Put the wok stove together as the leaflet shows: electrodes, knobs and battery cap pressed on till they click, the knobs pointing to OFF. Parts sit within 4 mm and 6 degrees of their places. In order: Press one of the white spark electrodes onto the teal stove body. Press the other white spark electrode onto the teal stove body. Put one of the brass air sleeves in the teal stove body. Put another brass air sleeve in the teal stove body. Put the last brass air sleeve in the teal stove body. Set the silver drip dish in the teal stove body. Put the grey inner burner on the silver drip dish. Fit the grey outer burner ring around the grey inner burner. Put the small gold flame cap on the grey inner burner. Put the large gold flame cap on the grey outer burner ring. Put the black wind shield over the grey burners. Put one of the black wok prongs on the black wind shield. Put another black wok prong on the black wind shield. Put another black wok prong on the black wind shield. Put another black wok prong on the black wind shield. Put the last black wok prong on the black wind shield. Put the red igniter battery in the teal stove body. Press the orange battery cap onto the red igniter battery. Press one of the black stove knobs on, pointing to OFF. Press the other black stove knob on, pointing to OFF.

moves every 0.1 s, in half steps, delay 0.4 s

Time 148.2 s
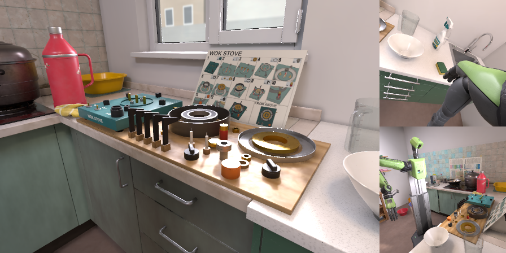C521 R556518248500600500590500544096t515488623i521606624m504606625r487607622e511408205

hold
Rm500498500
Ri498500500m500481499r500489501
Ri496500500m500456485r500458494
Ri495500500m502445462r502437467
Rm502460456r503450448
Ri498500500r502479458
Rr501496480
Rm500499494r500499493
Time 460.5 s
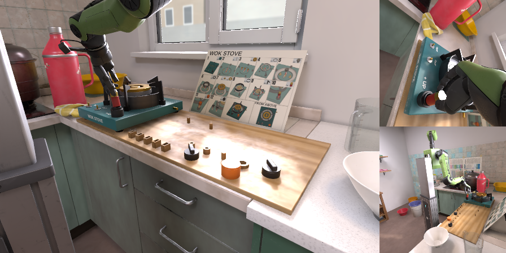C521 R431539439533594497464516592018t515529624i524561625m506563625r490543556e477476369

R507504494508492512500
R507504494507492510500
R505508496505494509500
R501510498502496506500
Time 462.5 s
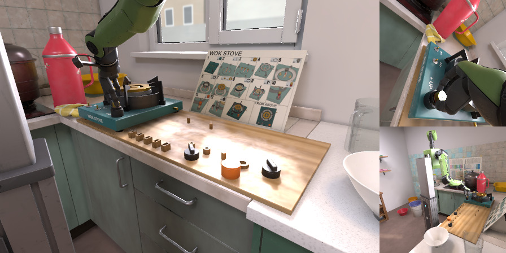C521 R432548438519598508453502588018t514528624i524561625m506562625r490543556e482472364

R500500500t500499500i501501500m500501500
Rt500498500i500502500m500502500
Rt500497500i500503500m500503500
R499498498t500496500i500504500m500504500
Ri500506500m500505500r500498504
R500490500500502500500t501498500i500506500m500504500r500497506
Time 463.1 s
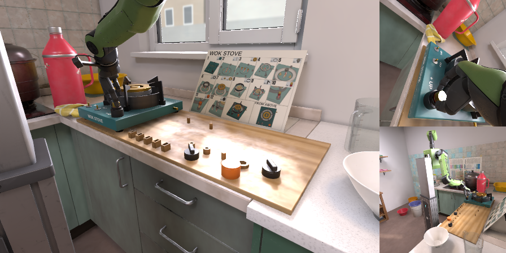C521 R432547438519598508453502588020t514527624i524561625m506563625r490543556e482472364

R502480499t501498500i500506500m500505500r500497507
R507464496501496498500t501490500i500512500m500512500r500499506
R521456486501492498500i500511501
R548468465498484501500t500493500
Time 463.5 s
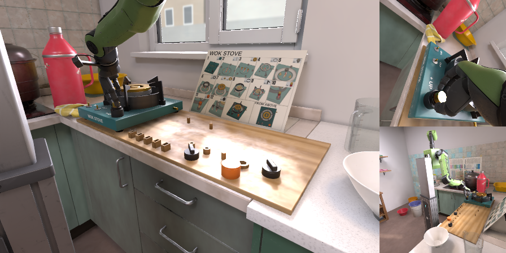C521 R432547438519598507453503588029t514523624i524566625m506567625r490543557e482472364

R570490447492478502500r500500501
R578514438485478504500
R578530438483482507500
R579540442484484509500
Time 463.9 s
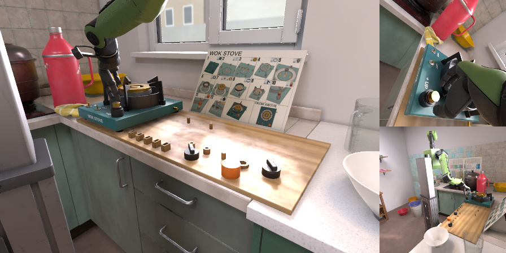C521 R434540437520598509451502587048t515515624i524578625m506579625r490540565e489465367

R582542444486486508500
R584542445490486509500
R587540446494488510500
R588536444498490509500
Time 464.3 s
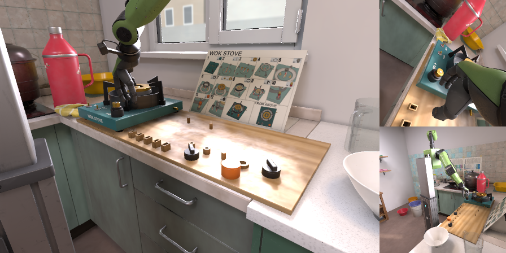C521 R450542425516599503438508578053t515513624i524581626m506581625r490540566e503444373

R585532441503490510500
R581526435505490509500
R580518430506492507500
R579510426506492507500
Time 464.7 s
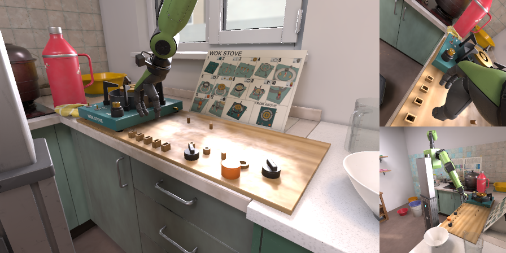C521 R468552412509600497430509571053t515513624i524581626m506581625r490540566e506439370

R576502424505494505500
R576496424505496503500
R574492423504496501500
R571490420506496498500
